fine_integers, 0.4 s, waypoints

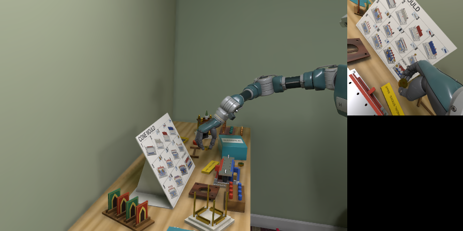R 667 -109 127, 0 0 -100, 100 8 0, 22, tips 15 27 124, 24 63 126, 6 64 125, -10 42 57, -22 42 51. Base. Camera 877 1297 617, -4 -97 -24, -100 3 3
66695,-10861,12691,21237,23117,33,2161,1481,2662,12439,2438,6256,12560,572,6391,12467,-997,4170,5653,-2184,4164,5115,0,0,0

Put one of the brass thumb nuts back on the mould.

62881,-1936,12717,17304,26185,30,679,1609,3955,12135,2308,5529,12355,554,5823,12266,-980,4239,5581,-2148,4166,5096,18,-9,0
